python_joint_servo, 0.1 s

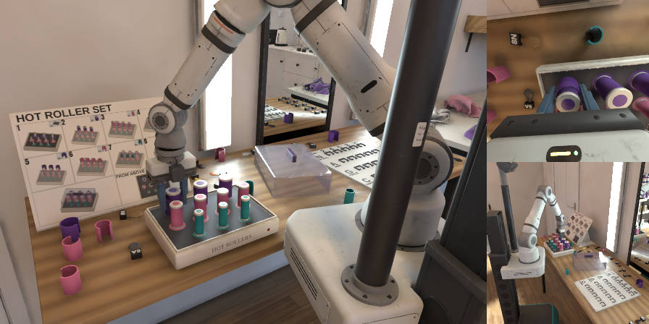R joints -59 37 108 0 35 41, 325 442 74, 0 0 -100, 31 -95 0, 44. Torso joints 489. Base. Camera -446 467 533, 88 -23 -41, -24 -97 3
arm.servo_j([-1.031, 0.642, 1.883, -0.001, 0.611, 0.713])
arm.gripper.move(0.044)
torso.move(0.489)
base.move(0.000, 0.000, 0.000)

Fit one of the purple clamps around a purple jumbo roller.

arm.servo_j([-1.027, 0.644, 1.886, 0.013, 0.603, 0.698])
arm.gripper.move(0.055)
